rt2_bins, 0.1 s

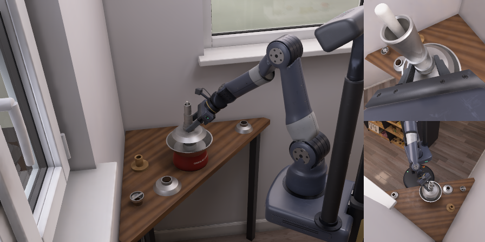R 568 -18 190, 65 34 -68, 46 -89 0, 51. Camera -154 1199 1102, 45 -72 -53, -87 -49 -6

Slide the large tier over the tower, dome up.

0 128 128 128 128 128 128 98
